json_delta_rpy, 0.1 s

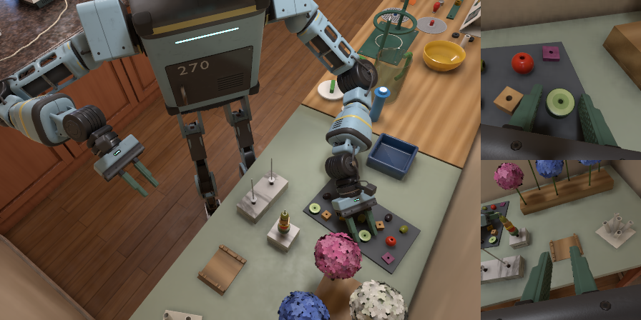R 449 -242 291, 67 46 -58, 57 -82 0, 24. L 626 290 26, 81 6 -58, 7 -100 0, 46. Base. Camera 941 -108 972, -59 11 -80, 28 96 -7

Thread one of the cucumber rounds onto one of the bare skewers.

{"left": {"grip": 0.39}}
